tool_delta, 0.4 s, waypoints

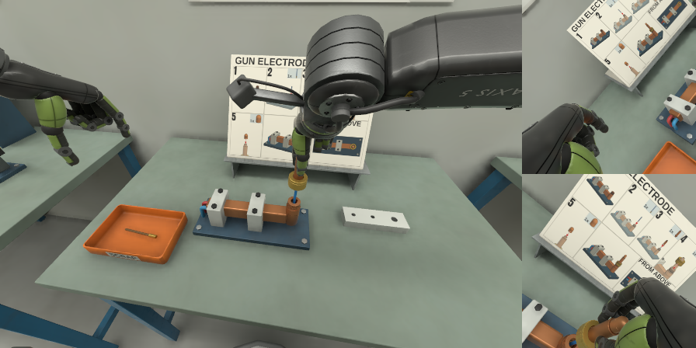R 79 242 302, 2 100 1, 14 -1 99, 12, tips 15 32 124, 24 60 125, 6 58 125, -10 43 56, -22 41 51. L -285 188 296, 0 100 0, -44 0 -90, 54, tips 15 1 124, 15 -94 126, 6 -43 74, -10 -41 66, -22 -39 59. Base. Head 9 41. Camera 1310, 0 66 75, 100 0 0

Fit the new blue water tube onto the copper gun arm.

R500500520502502500488t502513496i498490497m501496499r500499500l501500500 L500500500500500500499t501499500i500500500m500500499r500500500l500500500 B501499501 E499499
